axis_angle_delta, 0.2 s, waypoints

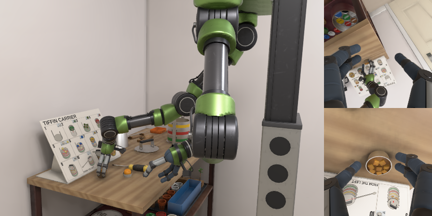R 622 47 853, 18 7 -98, -36 93 0, 65, tips 0 -42 145, 12 41 146, -12 41 146. L 279 221 952, 69 5 -72, 35 85 40, 66, tips 0 42 146, 12 -41 147, -12 -40 147. Base. Camera -119 1088 1342, 39 -91 -15, -92 -40 2

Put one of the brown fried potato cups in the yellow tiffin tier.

right position: 0.0 0.0 0.0; rotation: -0.20 0.17 -0.96 0.7; gripper: 3.7; thumb: 0.0 1.2 0.0; index: 0.0 -1.2 0.0; middle: 0.0 -1.2 0.0
left position: 0.0 -0.1 0.0; rotation: -0.53 0.69 -0.49 0.3; gripper: 6.5; thumb: 0.0 0.0 0.0; index: 0.0 0.0 0.0; middle: 0.0 0.0 0.0
base: 0.0 0.0 0.0
